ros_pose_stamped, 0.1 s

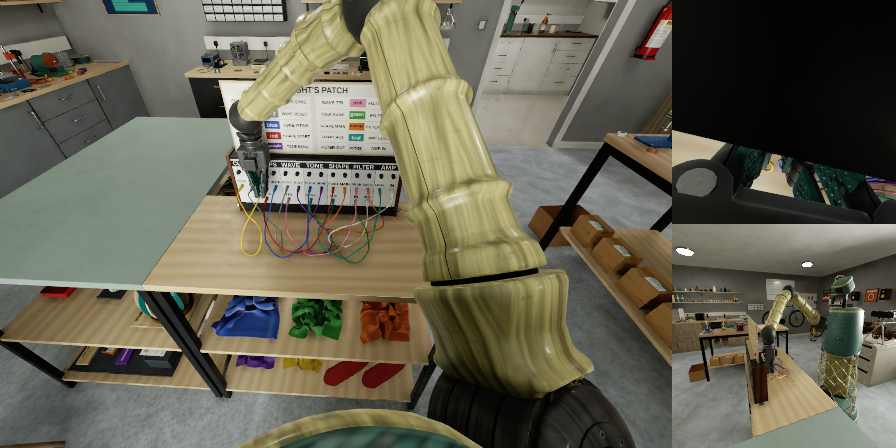R 866 -315 123, 0 0 -100, -64 -76 0, 8. Base. Head -37 40. Camera 117 -51 622, 61 -46 -65, -60 -80 0
pose: {position: {x: 0.8662, y: -0.3153, z: 0.1227}, orientation: {x: 0.939, y: -0.343, z: -0.002, w: 0.001}}
gripper: {position: 0.0080}
base: {forward: 0.0000, left: 0.0000, turn_left: 0.000}
head: {pan: -0.645, tilt: 0.705}

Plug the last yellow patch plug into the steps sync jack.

pose: {position: {x: 0.8735, y: -0.3210, z: 0.1224}, orientation: {x: 0.940, y: -0.342, z: 0.002, w: 0.001}}
gripper: {position: 0.0002}
base: {forward: 0.0001, left: 0.0000, turn_left: 0.000}
